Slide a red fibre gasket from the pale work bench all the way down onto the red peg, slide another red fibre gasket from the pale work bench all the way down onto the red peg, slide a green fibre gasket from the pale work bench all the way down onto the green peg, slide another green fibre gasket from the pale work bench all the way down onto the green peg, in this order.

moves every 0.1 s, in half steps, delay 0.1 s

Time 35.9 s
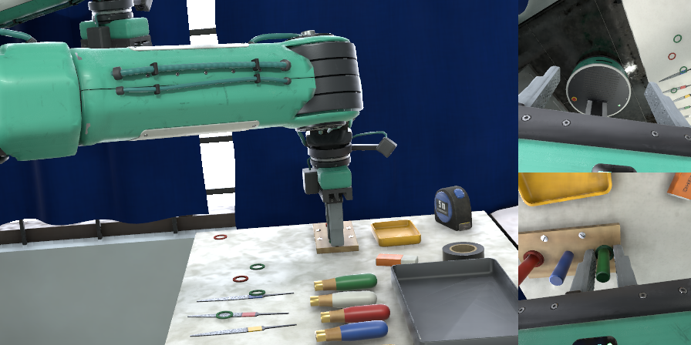C514 R522616585500600500507500400023e512536495 L440552596500600500581500442110e352517616

hold
hold
R498498499500500500510
R498498499500500500507
hold
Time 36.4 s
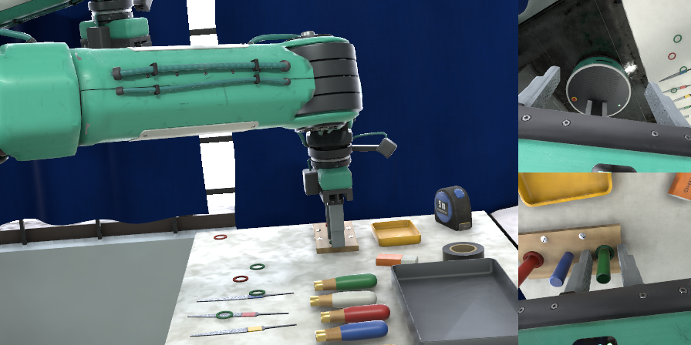C514 R522616585500600500507500400033e512536495 L440552596500600500581500442110e352517616

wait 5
R497498500
hold
R497500500
hold
hold
R497488500
R497472500
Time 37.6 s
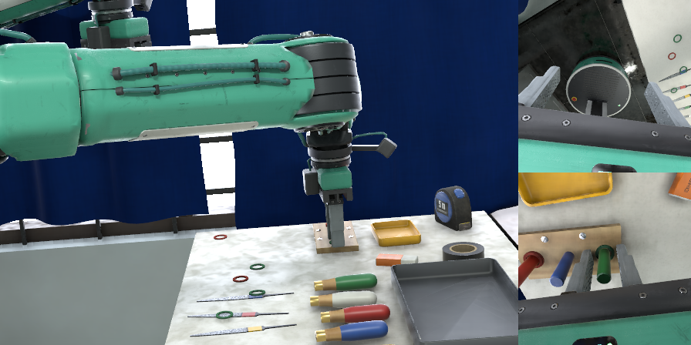C514 R522616585500600500507500400031e512536496 L440552596500600500581500442110e352517616

R498450499
R498436496500500500509
R495432496
R491438495
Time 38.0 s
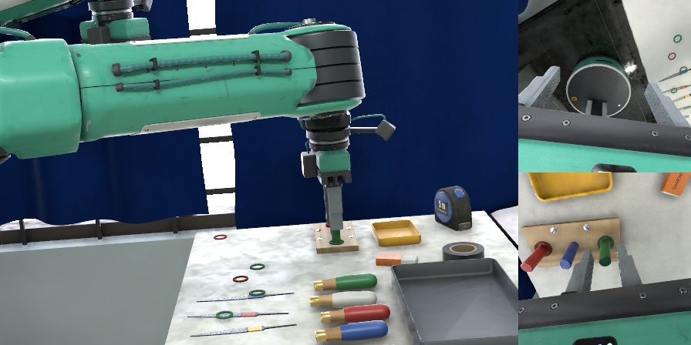C514 R522607585500600500507500400033e513531494 L440552596500600500581500442110e352517616

R470458486e505474491 Le503504500
R448476476
R428488465
R413498458
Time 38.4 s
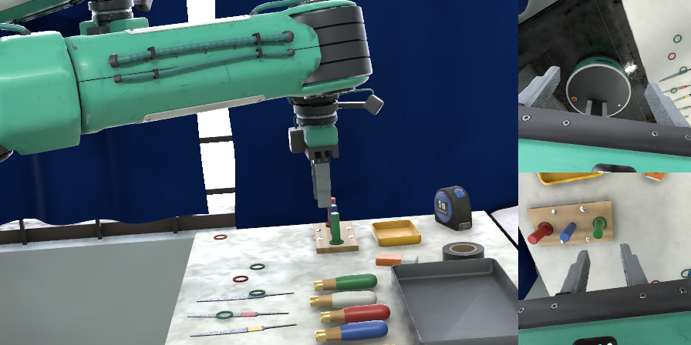C514 R518598583500600500507500400039e515525491 L440552596500600500581500442110e352517616

R412510457
R415520459
R428536465
R443546475
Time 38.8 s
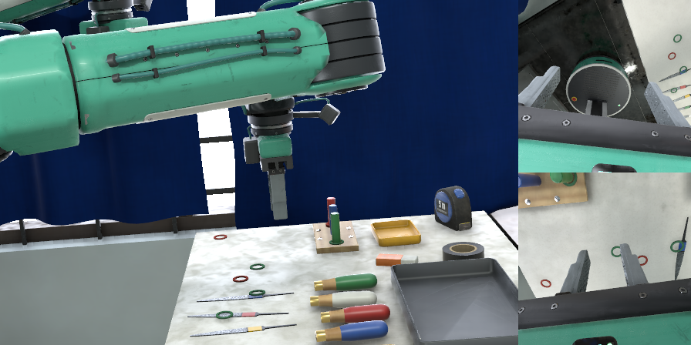C514 R498600574501600500507500400039e518525485 L440552596500600500581500442110e352517616

R464548484
R481542492e497520507
R491532495e497514507
R497518497e497506507
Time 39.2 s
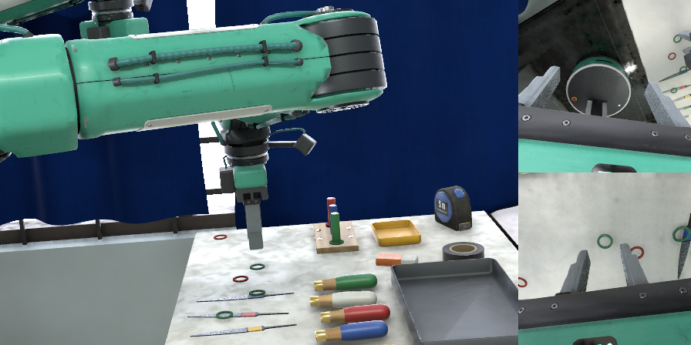C514 R490609570500600500507500400039e518529485 L440552596500600500581500442110e352517616

R498506499e498504506
hold
hold
R498498499
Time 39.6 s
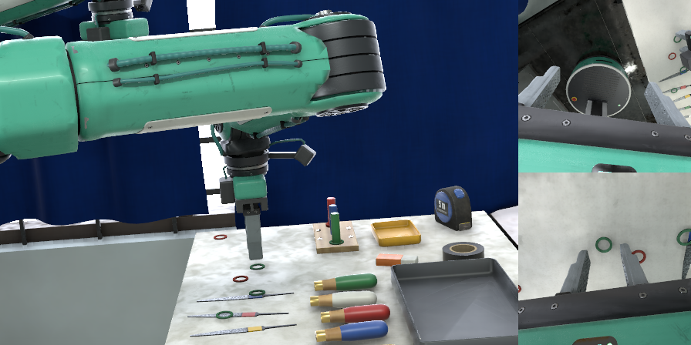C514 R489613570500600500507500400039e517530486 L440552596500600500581500442110e352517616

hold
hold
R500506500
R500514500
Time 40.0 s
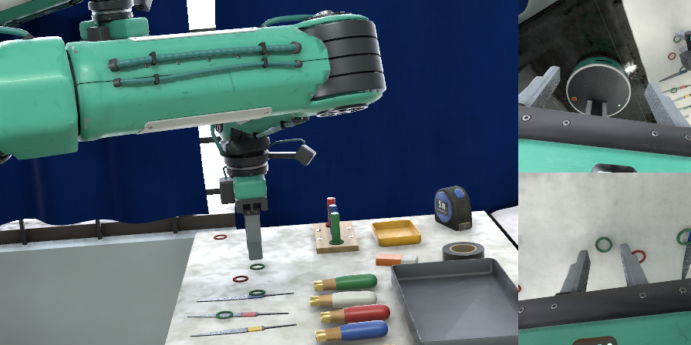C514 R489613570500600500507500400039e517530485 L440552596500600500581500442110e352517616

R497518500
R497518500
R498516499
R500512497
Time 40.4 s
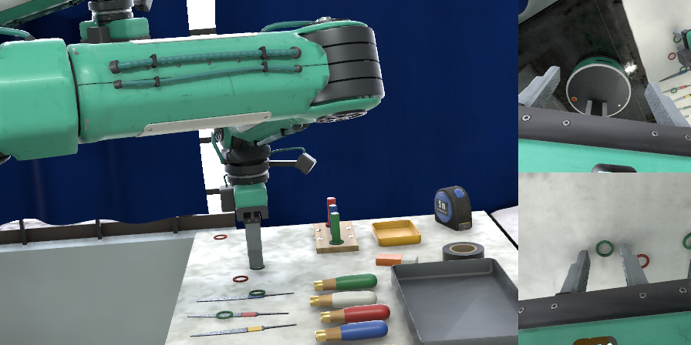C514 R489616570500600500507500400039e517532486 L440552596500600500581500442110e352517616

R501508498
R500504500
hold
hold
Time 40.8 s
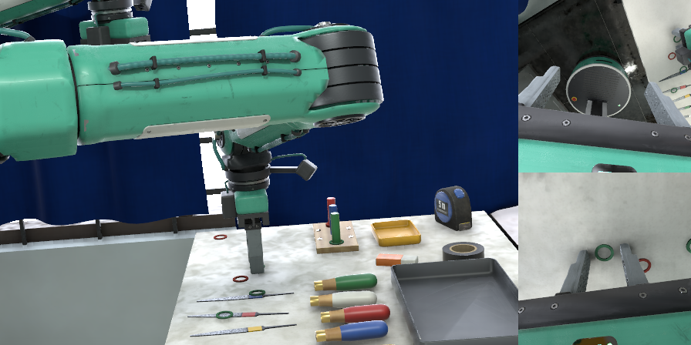C514 R489618570500600500507500400040e517533487 L440552596500600500581500442110e352517616

hold
R498502499500500500480
hold
hold
R499502502503500500500
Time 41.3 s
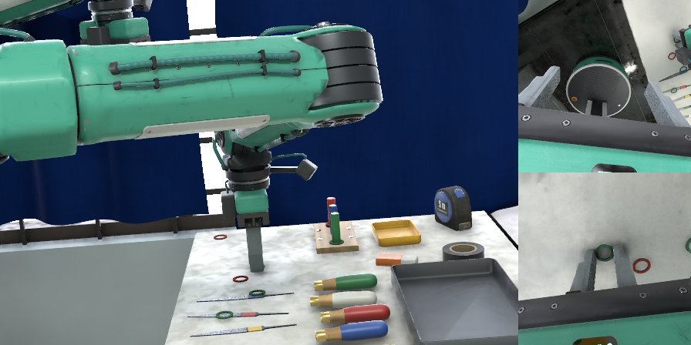C514 R489618570500600499507499400023e517533487 L440552596500600500581500442110e352517616

hold
hold
R500490500
R500476500
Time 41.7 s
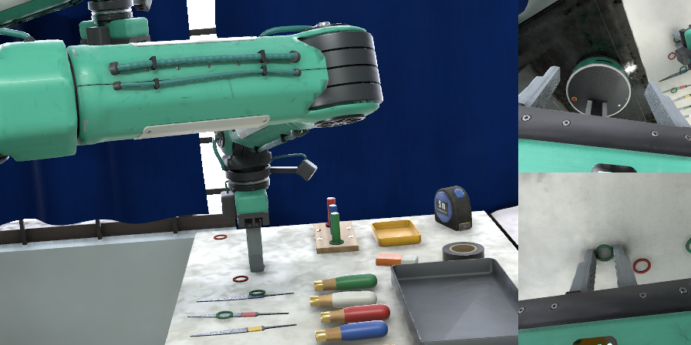C514 R489618570500600500507500400023e517533487 L440552596500600500581500442110e352517616

R506452502
R515436507
R537432517
R560438528
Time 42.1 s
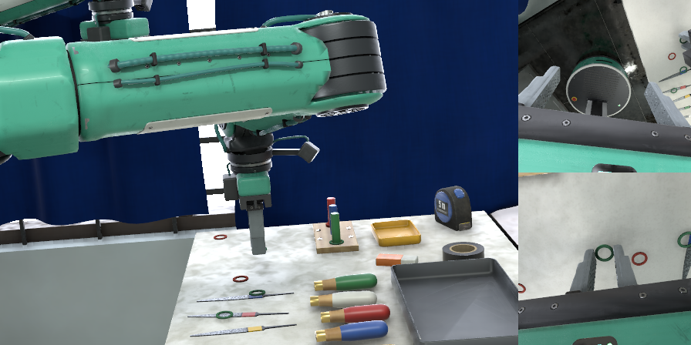C514 R491610571500600500507500400023e518529485 L440552596500600500581500442110e352517616

R575454535
R582470538
R579486536
R570494531
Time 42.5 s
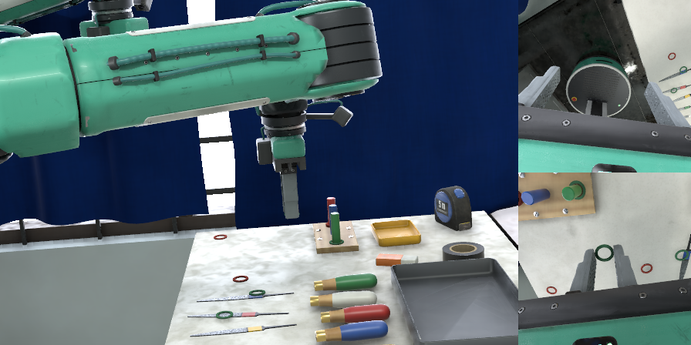C514 R507600578499600500507500400023e517526488 L440552596500600500581500442110e352517616

R557500525
R543504520
R524510512
R511512506
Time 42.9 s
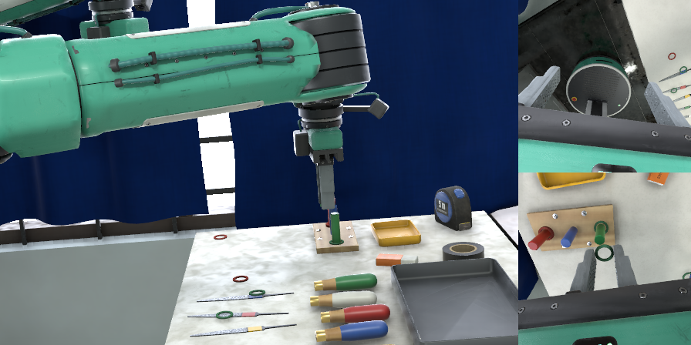C514 R519600584499600500507500400023e514528493 L440552596500600500581500442110e352517616

hold
R498500499
hold
hold
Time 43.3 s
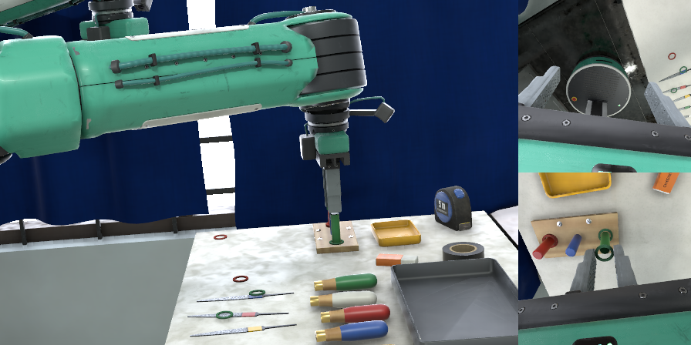C514 R522602585500600500507500400023e513529494 L440552596500600500581500442110e352517616

R498502499
R497504497
R497508497
R498510499
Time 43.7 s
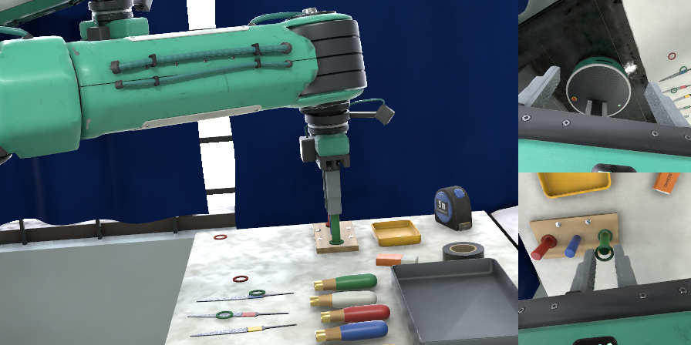C514 R522603585500600500507500400023e513529494 L440552596500600500581500442110e352517616

R498516499
R498518499
R498524499e493510515
R498528499
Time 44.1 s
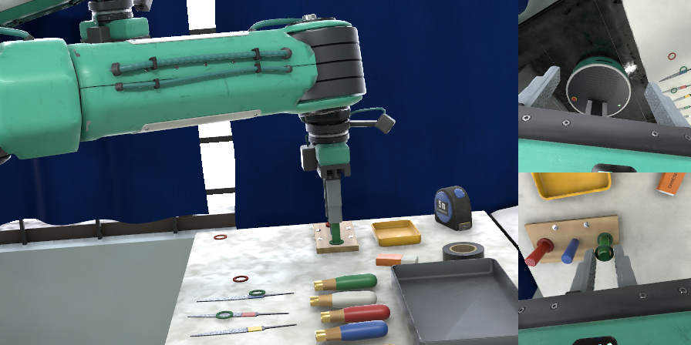C514 R522607585500600500507500400023e513531494 L440552596500600500581500442110e352517616

R498530499
R498530499
R498522499
R497516497
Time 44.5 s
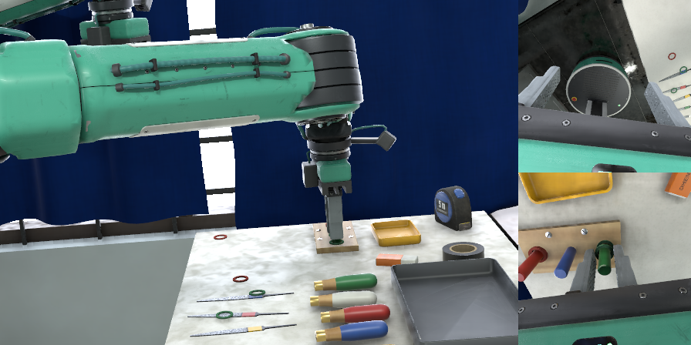C514 R522614585500600500507500400023e512534495 L440552596500600500581500442110e352517616

R497508497
R498502499
R498500499
hold
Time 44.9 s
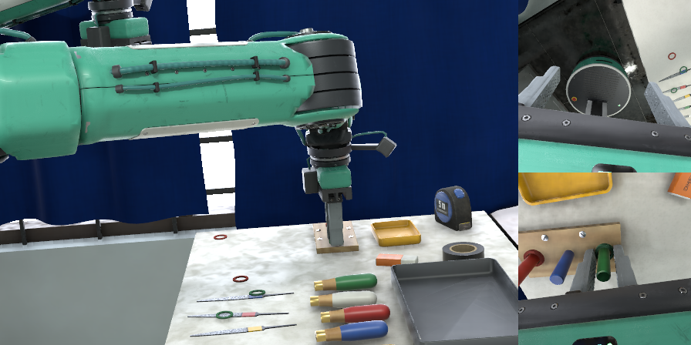C514 R522616585500600500507500400023e512535496 L440552596500600500581500442110e352517616

hold
R498500499500500500510
R498500499500500500507
hold
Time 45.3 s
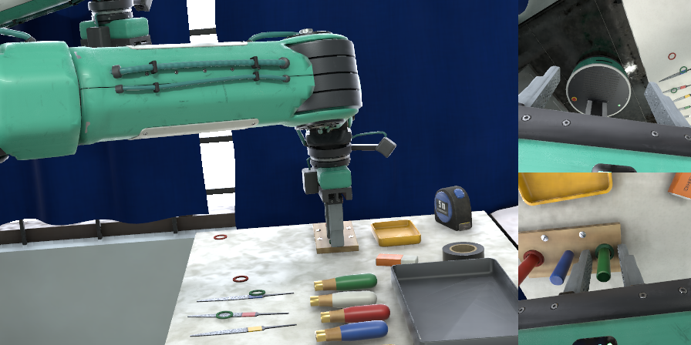C514 R522616585500600500507500400034e512535496 L440552596500600500581500442110e352517616

hold
R498490499
R498476499
R498456499
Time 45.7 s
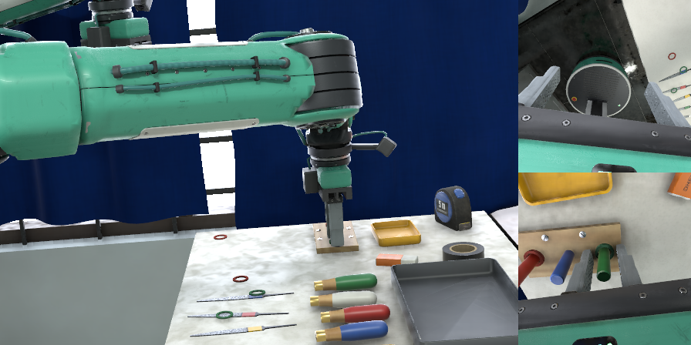C514 R522615585500600500507500400030e512535496 L440552596500600500581500442110e352517616

R497436497
R497420497
R498412499
R497418500
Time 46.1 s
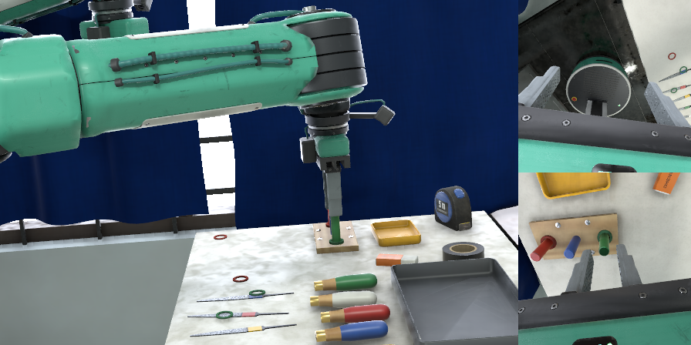C514 R522601585500600500507500400030e513529494 L440552596500600500581500442110e352517616

R497434497
R497452497
R498466499
R498480499
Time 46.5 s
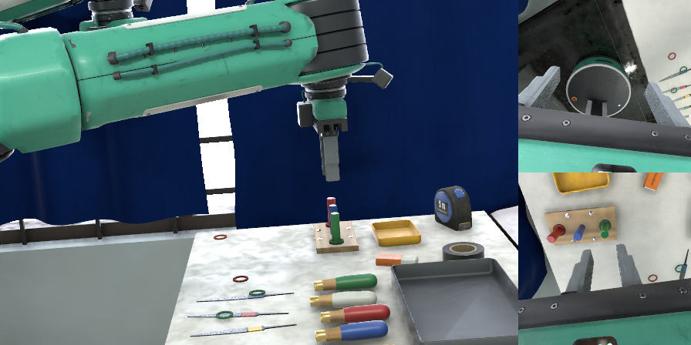C514 R522588585500600500507500400030e514522493 L440552596500600500581500442110e352517616

hold
hold
hold
hold
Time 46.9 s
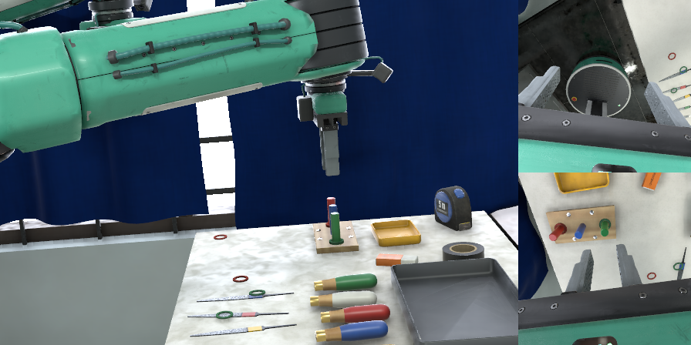C514 R522586585500600500507500400030e514521493 L440552596500600500581500442110e352517616

hold
hold
hold
hold
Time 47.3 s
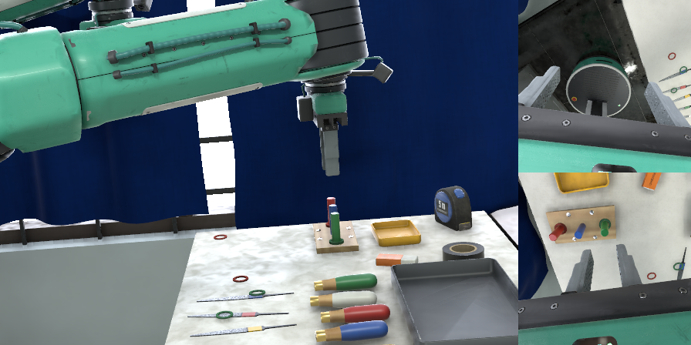C514 R522586585500600500507500400030e514521493 L440552596500600500581500442110e352517616

hold
hold
hold
hold
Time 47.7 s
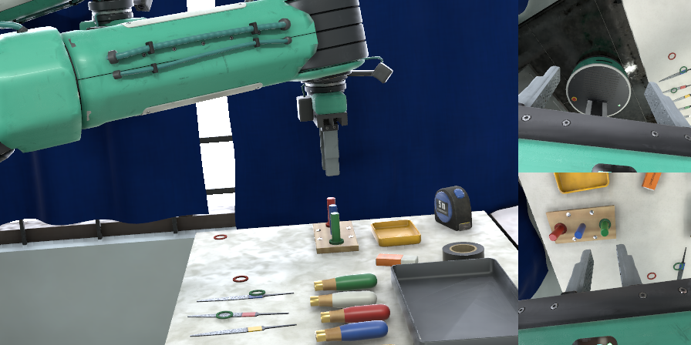C514 R522586585500600500507500400030e514521493 L440552596500600500581500442110e352517616

done
